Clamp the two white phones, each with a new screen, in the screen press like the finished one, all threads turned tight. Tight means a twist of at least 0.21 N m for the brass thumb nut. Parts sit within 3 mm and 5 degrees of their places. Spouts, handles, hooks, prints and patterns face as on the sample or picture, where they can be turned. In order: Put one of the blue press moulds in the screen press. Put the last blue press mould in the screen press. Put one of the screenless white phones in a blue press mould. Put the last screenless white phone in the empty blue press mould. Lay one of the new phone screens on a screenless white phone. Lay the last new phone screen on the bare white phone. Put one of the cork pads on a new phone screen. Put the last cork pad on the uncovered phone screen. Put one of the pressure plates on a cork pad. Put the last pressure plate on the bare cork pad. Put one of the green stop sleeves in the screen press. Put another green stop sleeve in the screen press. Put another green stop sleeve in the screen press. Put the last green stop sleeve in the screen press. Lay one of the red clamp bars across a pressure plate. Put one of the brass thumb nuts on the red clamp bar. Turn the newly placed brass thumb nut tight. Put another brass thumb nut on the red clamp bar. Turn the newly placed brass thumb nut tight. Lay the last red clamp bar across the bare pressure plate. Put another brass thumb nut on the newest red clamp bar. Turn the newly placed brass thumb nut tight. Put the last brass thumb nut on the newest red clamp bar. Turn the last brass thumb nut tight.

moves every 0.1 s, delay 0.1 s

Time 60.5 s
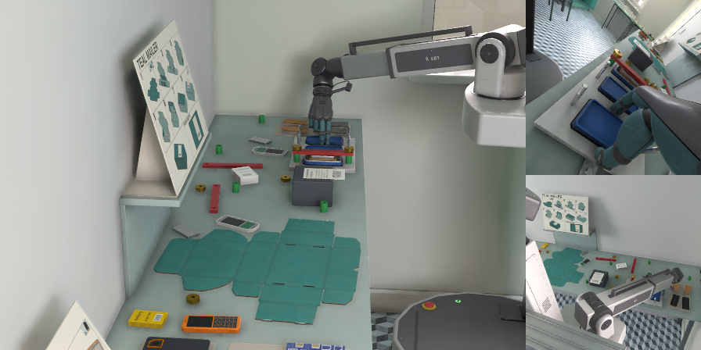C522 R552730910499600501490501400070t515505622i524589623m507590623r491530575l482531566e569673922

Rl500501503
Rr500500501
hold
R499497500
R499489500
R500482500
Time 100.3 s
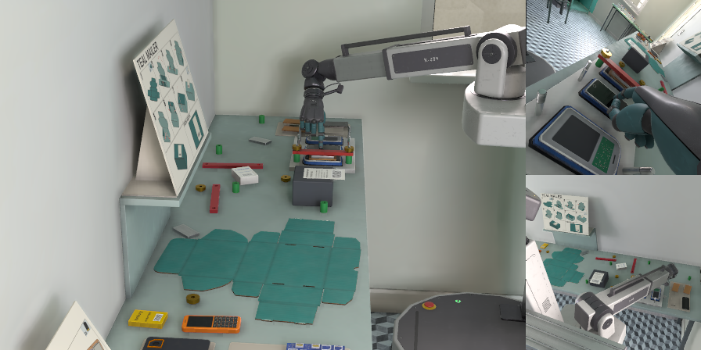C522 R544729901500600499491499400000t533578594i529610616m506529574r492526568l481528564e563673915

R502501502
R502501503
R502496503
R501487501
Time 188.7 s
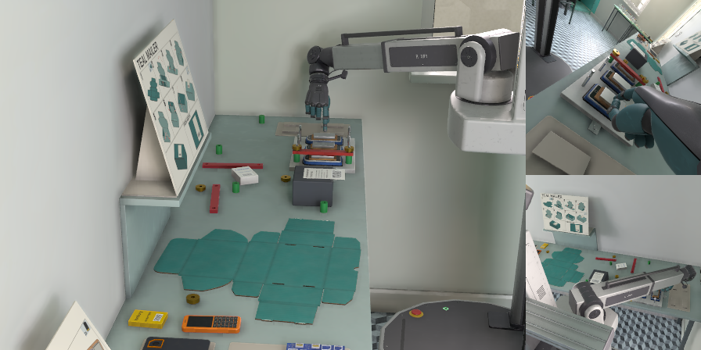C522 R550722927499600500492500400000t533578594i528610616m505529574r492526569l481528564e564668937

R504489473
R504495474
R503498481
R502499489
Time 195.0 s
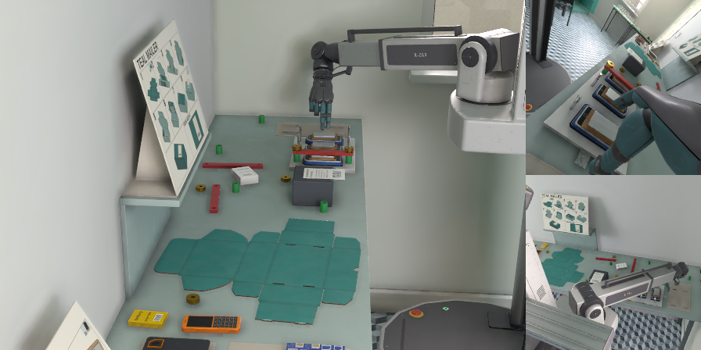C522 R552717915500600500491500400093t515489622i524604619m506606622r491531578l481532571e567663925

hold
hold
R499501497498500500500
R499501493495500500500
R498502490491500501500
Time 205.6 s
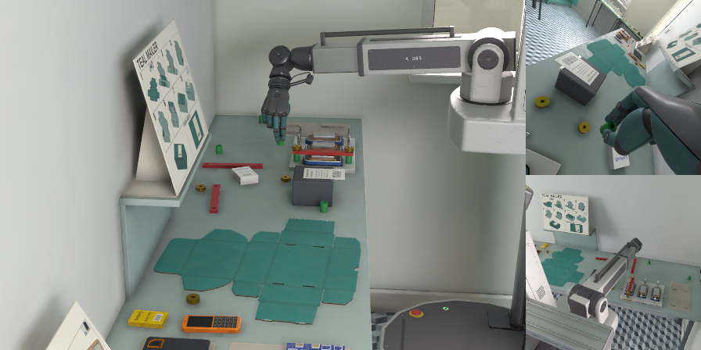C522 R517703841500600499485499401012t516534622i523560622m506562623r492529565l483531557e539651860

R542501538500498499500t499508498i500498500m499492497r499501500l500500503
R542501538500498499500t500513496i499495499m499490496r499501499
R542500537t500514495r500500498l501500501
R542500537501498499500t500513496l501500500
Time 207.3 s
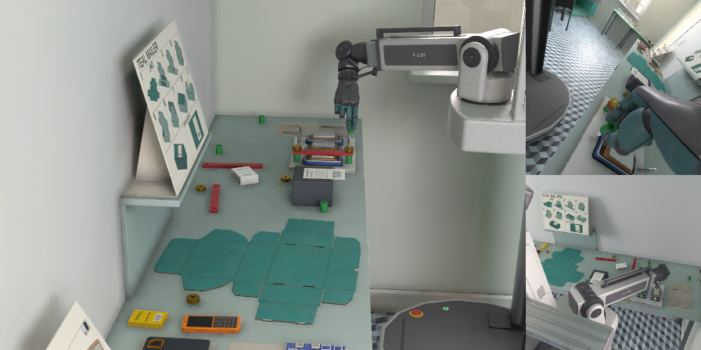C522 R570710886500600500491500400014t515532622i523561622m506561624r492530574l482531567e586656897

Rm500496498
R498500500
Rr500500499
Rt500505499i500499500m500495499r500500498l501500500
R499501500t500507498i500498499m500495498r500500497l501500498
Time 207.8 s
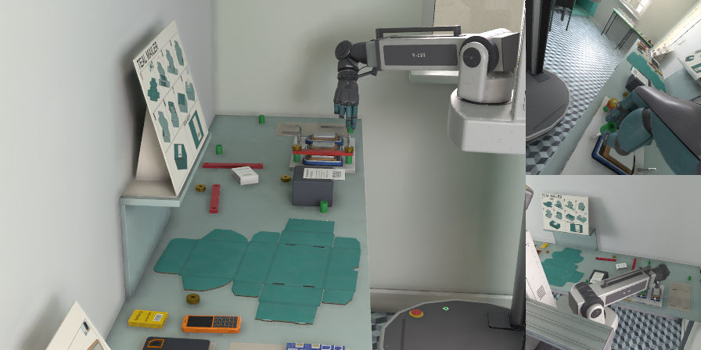C522 R570710886500600500491500400014t515532622i523561622m506561623r492530574l482532567e586656897

Rm500494498r500499496l501500497
Rt500506498i500499500m500495498r500499496
R499501500t501511496i499497499m500493497r500499496l501500498
R498503500t501515495i499494499m499490496r500499496l501500497
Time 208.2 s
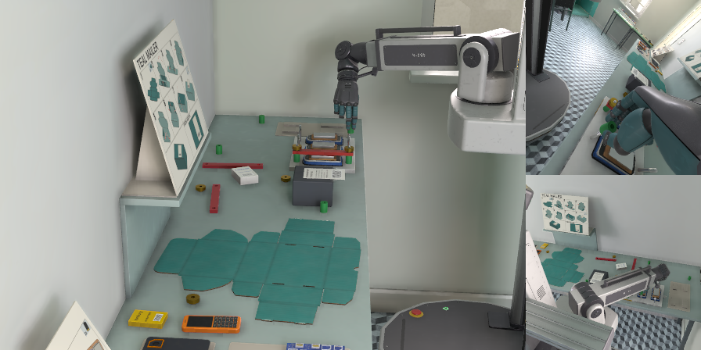C522 R570710886500600500491500400013t515533622i524560622m506561623r492530571l482531564e586656897

R497505499r500499496l501500496
R497506499r500499496l501500496
R498506500499499499500t500511496i499497499m500492497r500500496l501500497
R499506500t500506498i500499500m500495498
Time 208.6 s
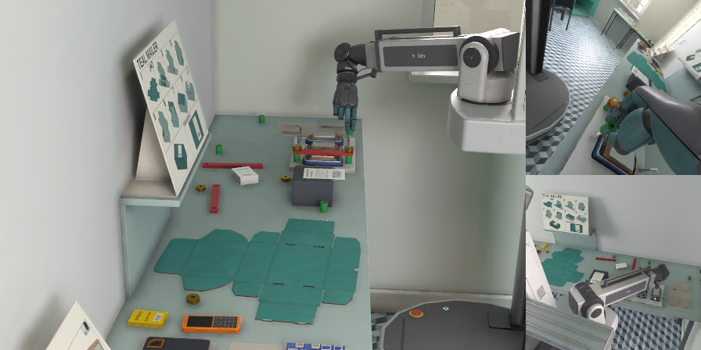C522 R569711885500600500491500400011t515534622i524559622m506560623r492528567l483531559e585657896

R499506500500500500500t500505499i500501500m500496498r500501499l501500501
R499506500t500505499r499501501l501500504
R499506501t500505499r499501503l500500505
R499506500t500504499m500497499r499501504l500500505
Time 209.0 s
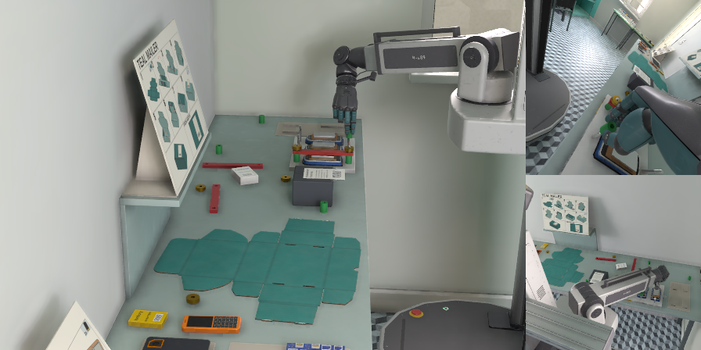C522 R569714885501600499491499400013t515533622i524560622m506561623r492529566l483531559e585659897

R499506500t499503499r500501503l500500505
R500506500r500501503l500500505
R500506500i500501500r500500503
R499506500t500503499m500497499l500501503
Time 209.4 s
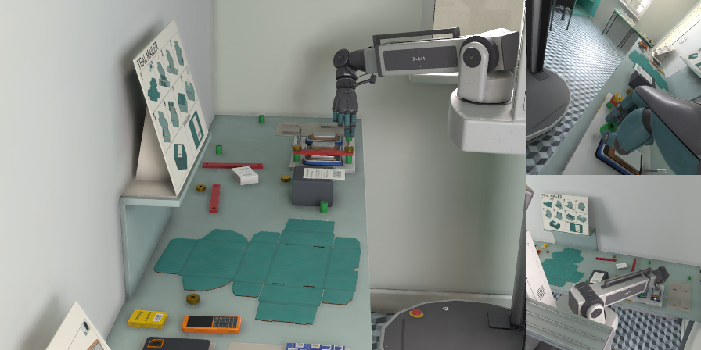C522 R569716885501600499491499400013t515532622i524560622m506561623r492530572l482531564e585661897

R499506500r500500502l501501503
R499506500t500502499
R499506500t500503499
R499507500t500505499i500499500
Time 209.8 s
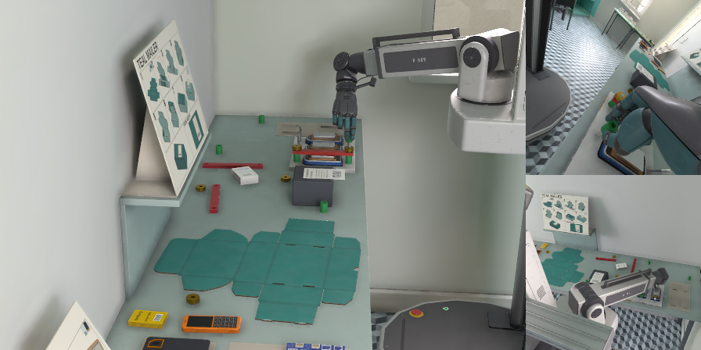C522 R569719885501600499491499400013t515532622i524561623m506560623r492530575l482531567e585663897

R499507500t501508498i500497500m500497499r500500497l500500499
R500507500t501509498r500499496l501500497
R500506500t501507498i500498500r500499496
R499507500t501505498i499500500r500499496l501500497
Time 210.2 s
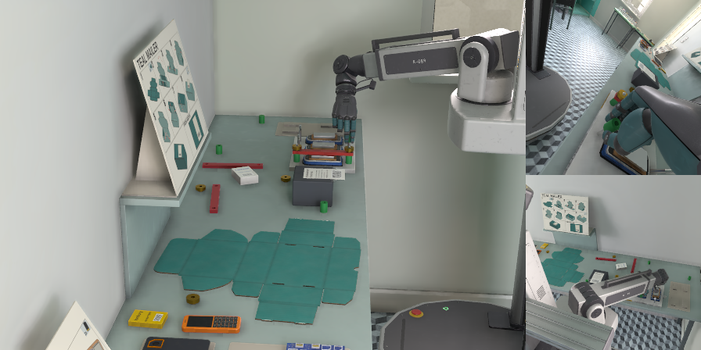C522 R569721885501600499491499400012t515533622i524560622m506559623r492530574l482531566e585665897

R499499500t501504499i500501500m501498499l501500499
Rr500500499l500500501
hold
Ri500499500
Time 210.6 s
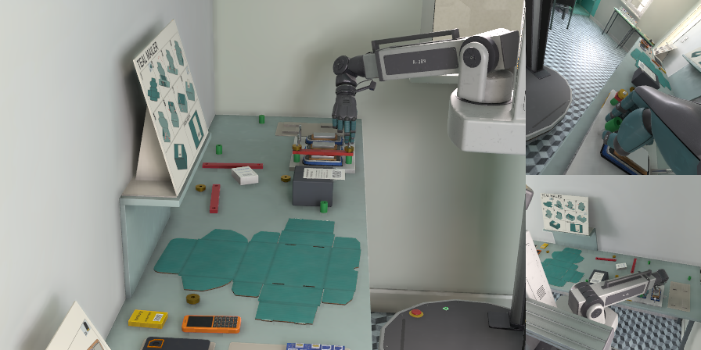C522 R569721885501600499491499400013t515532622i524561623m506560623r492530571l483531563e585665897

hold
hold
Rm499499500r499500501l501500502
R500499499t501504499
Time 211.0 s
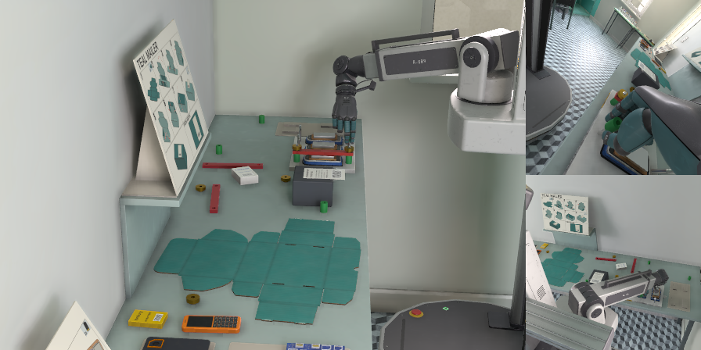C522 R569721885501600499491499400013t515532622i524561623m507560623r492530572l482531564e585665897

Rr499501502l500501503
Rt501503499
R500500500i500501500r500501501
R500500501t500503499r500500501l501500502
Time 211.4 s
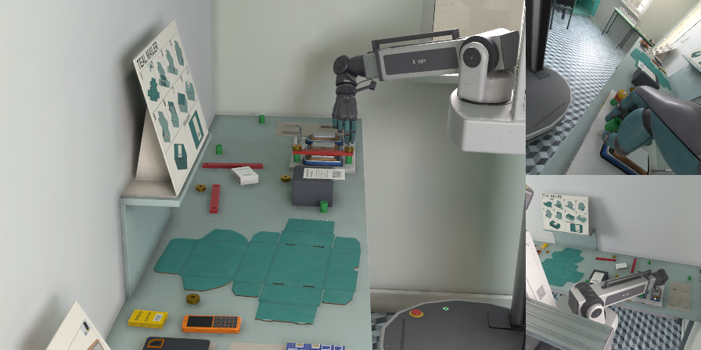C522 R569721885501600499491499400013t515532622i524560622m506560623r491531574l482531567e585665897

R500501502
R499501502
hold
R498500500
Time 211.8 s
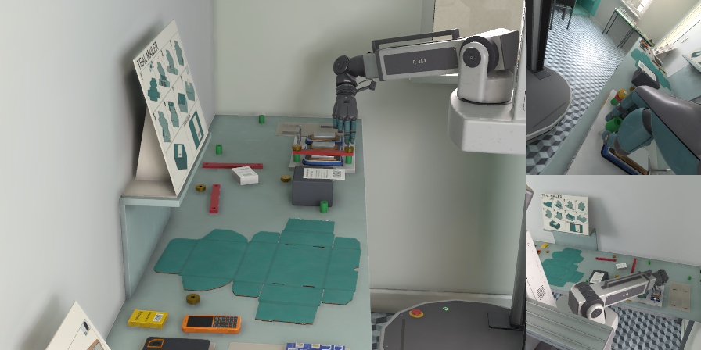C522 R569722886501600499491499400014t515532622i524561623m506560623r491531576l482531568e585666897

Rt501503499
R499501499i500499500
R500502499t501504499r500500499
R500504500t500505499m500497499r500500498l501500499
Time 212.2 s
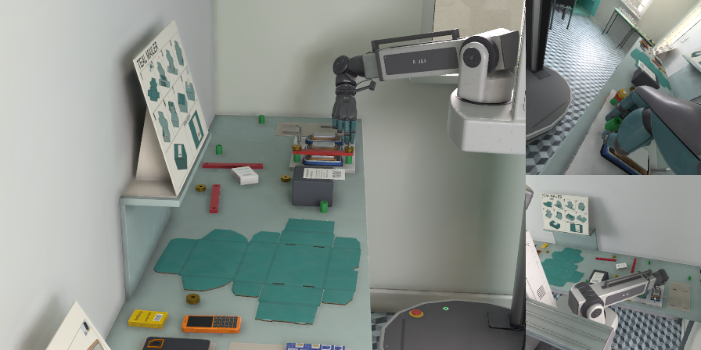C522 R569722885501600499491499400013t515532622i524561623m506560623r491531576l482531568e585666897

R499505500i499499500r500499497
R499506500l501500498
R500507500t500504499m501499499
R500507500t500503499r500500499l501501500
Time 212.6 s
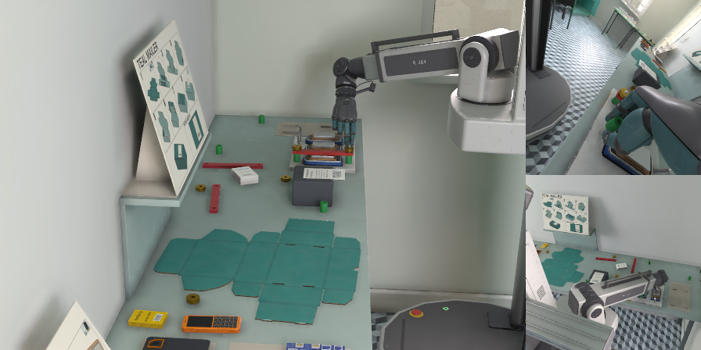C522 R569724885501600499491499400011t515534622i523561622m506559623r492530574l482531566e585668897

R499506500l500501501
R499505500t500499500i501501500m500502500r500501503l500501502
R499504500m500502501l500501502
Rt500499501r500501503l500501502
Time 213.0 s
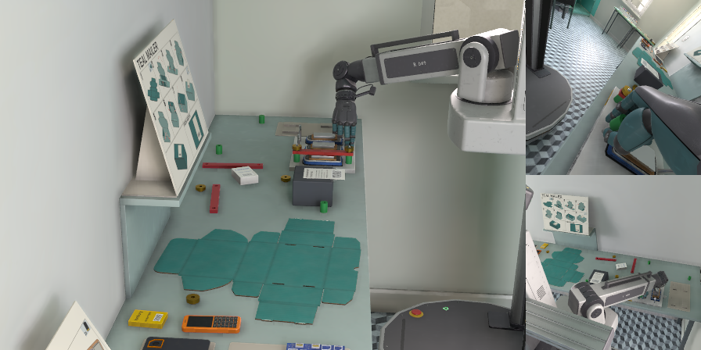C522 R569726885501600499491499400009t515536621i523560622m507559622r492530574l482532567e585669897

Rl500501502
Rl500500503
hold
Rt500497500i500503501m500503500l500500501
Rt500493500i500506501m500507500l500500501
Rt500492500i500507501m500508500
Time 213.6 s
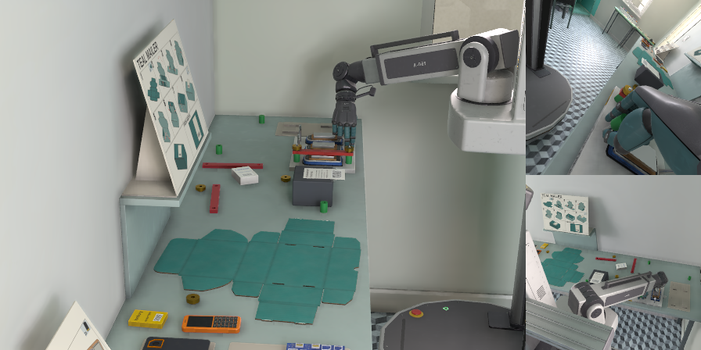C522 R569726885501600499491499400014t515533622i524562623m507562623r492531578l482532570e585670897

Ri500505500
hold
hold
hold
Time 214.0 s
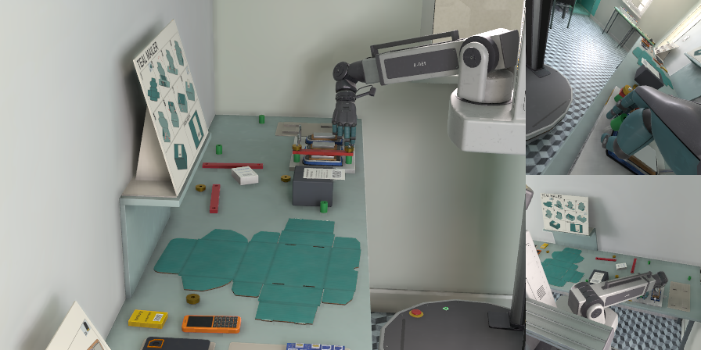C522 R569726885501600499491499400027t515527622i524568623m507569623r492531578l482532570e585670897

hold
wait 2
R499495501
R499489501
R500485500
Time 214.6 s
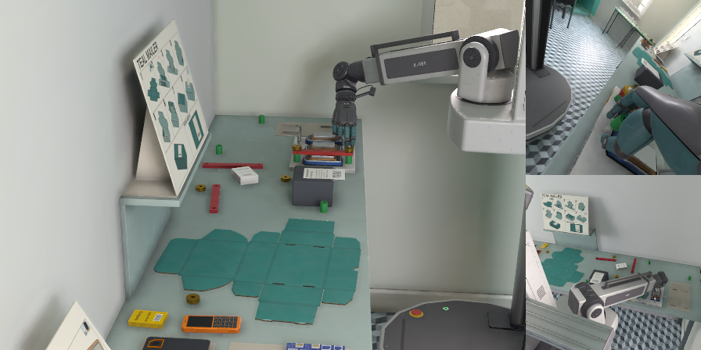C522 R569726885501600499491499400027t515526622i524569623m507569623r492531578l482532571e585669897

R500484500
R500486501501500500500
R499488501
R499493501
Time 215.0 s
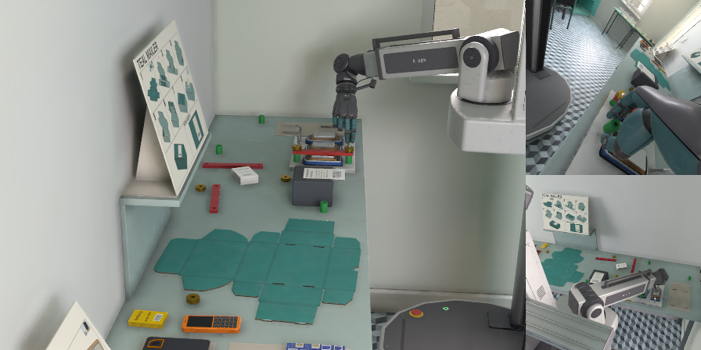C522 R570719886500600500491500400027t515526622i524569623m507569623r492531578l482532571e585663897

hold
hold
Rt500503500i500498500m500497500
Rt500506500i500495500m500494500
Rt500506500i500495500
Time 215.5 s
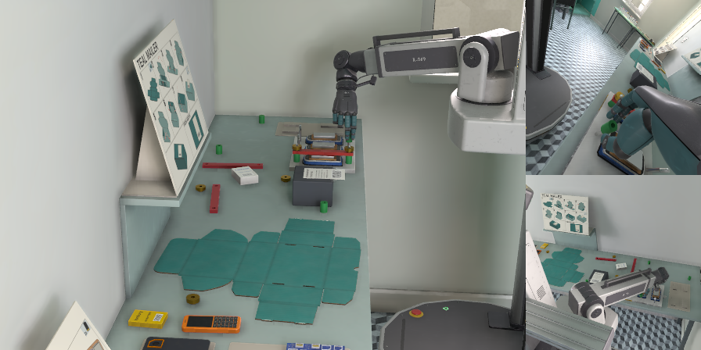C522 R569717886500600500491500400025t515527622i524568623m507568623r492531578l482532571e585662897

Rt500505500i500494500m500494500
Rt500504499i499497500m500497499l501500500
Rt501508497i499495499m499495498r500499497l501500498
Rt500500499i500499500m500499500r499500500l501500500
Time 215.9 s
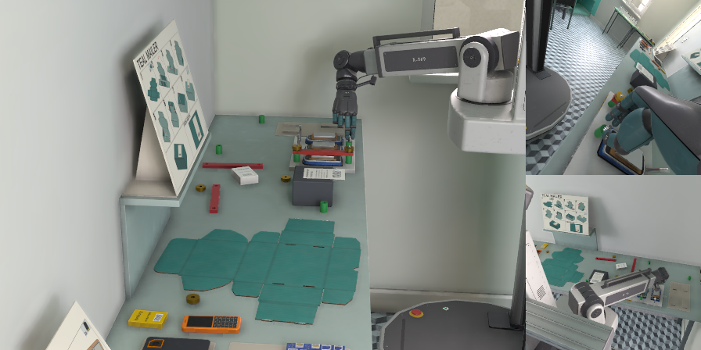C522 R569718886500600500491500400014t515533622i524562623m507562623r492531578l482532570e585662897

Rt500504498i500497499m500497499r500500499l500500499
Rt500507498i499495499m500495499r500499496l501500497
Rt501512496i499493498m499493497l502499496
Rt501509497i499495499r500499496
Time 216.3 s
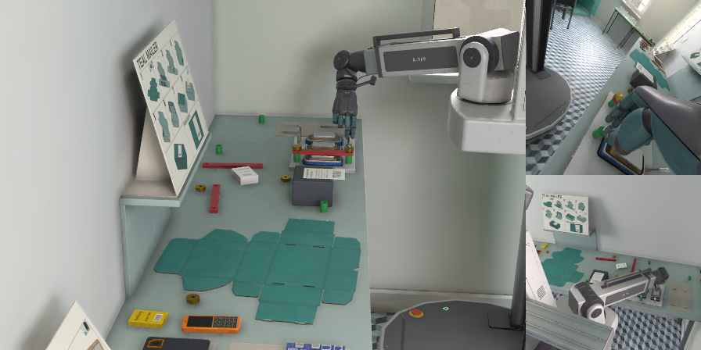C522 R569718886500600500491500400005t516538620i523558622m506558622r492531577l482532569e585662897

Rt499490503i501507502m500508502r500501503l500501502
Rt499483504i501512502m501515503r500501503l499502504
Rt499478504i501513502m501518503
Rt500488501i500508500m500509500r499500502
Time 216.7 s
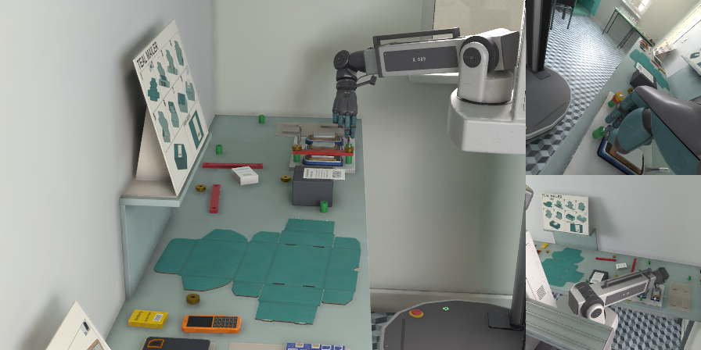C522 R569717886500600500491500400017t515532622i524563623m506564623r492531577l482532568e585662897

Rt500497500i500504500m500502500l500500501
hold
Rt500502500
R500499500l501500501
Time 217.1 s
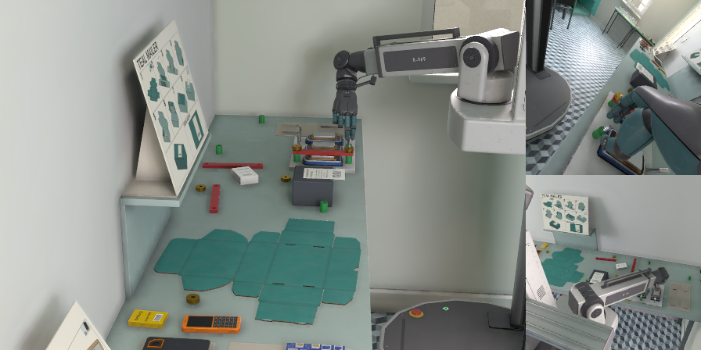C522 R569718886500600500491500400029t515525622i524569623m506570623r491531578l481533570e585662897

Rt500501500
hold
hold
R498491501
R497481500500498500500t500499500i500501500m500501500
